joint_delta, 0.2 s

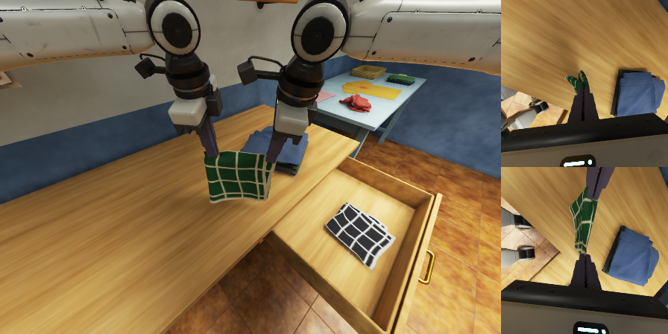R joints 117 27 -98 99 104 -80 -10, 482 -53 1027, 23 13 -96, 97 -15 21, 2. L joints 117 27 -100 94 104 -85 -34, 504 98 1026, 21 -2 -98, 97 -14 21, 2. Torso joints 311. Base. Head 0 42. Camera 154 0 1287, 74 0 -67, 0 -100 0

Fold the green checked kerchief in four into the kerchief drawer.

R501499500500500499501498 L500501500502499501501499 B500500428
